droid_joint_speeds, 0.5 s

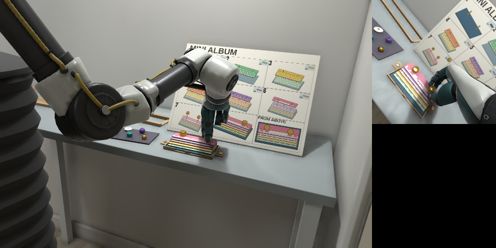R joints 18 23 88 43 -75 -35, 513 -313 44, 0 0 -100, 82 57 0, 12, tips 15 34 124, 24 60 125, 6 61 125, -10 40 59, -21 40 53. Torso joints 416. Base. Camera -176 -749 390, 75 56 -36, 61 -79 4

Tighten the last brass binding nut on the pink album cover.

[-0.11, -0.48, 0.08, -1.53, 0.10, 1.73, 1.00, 0.000, 0.000, 0.000, 0.000, 0.000, 0.000, 0.000, 0.000, 0.000, -0.001, 0.002, -0.003, 0.000, 0.001, -0.002, 0.000, 0.000, 0.000, 0.000]
